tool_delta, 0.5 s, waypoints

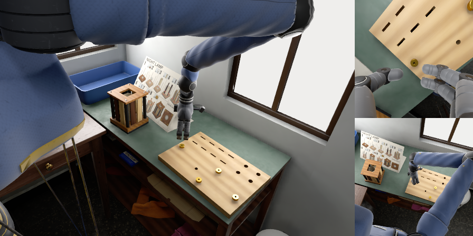R 63 741 963, -1 100 0, -8 0 -100, 36, tips 0 -33 160, 15 25 160, -15 26 160. Camera 1611, 3 56 83, 100 -5 0

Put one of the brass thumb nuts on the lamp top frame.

R500499580501500500496t500505498i500500500m500500500
